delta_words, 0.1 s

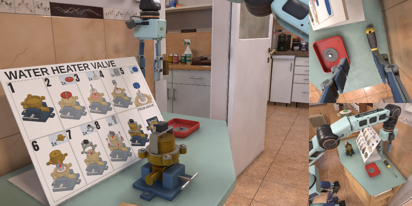R -21 116 939, -4 100 2, -83 -5 56, 52. Base. Camera 1157, -1 23 97, 100 3 0

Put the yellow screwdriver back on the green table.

done
